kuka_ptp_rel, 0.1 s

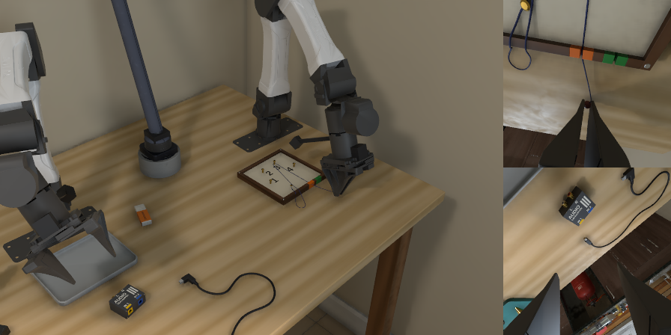R joints -24 -21 126 44 66 5, 324 -335 129, 59 19 -78, 24 89 40, 75. L joints 12 2 127 29 91 12, 361 234 19, 37 -5 -93, 0 100 -5, 9. Camera 1001 -579 792, -62 54 -57, 66 76 0

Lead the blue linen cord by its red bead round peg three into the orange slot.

L: PTP_REL {A1 -0.06, A2 0.82, A3 -0.90, A4 -0.01, A5 0.00, A6 -0.04}
L: GRIP(6.3)
